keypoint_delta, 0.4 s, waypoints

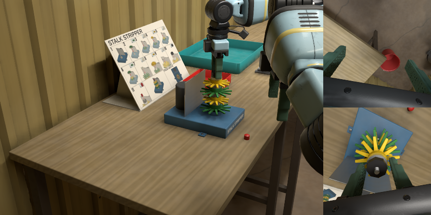R 176 434 1197, 1 100 0, 10 0 -100, 44. L 245 342 740, 0 100 0, -11 0 -99, 110. Base. Camera 629, -1 42 91, 100 2 0

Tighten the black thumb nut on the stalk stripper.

R500500500449500468549500534 L500500500 B500500500
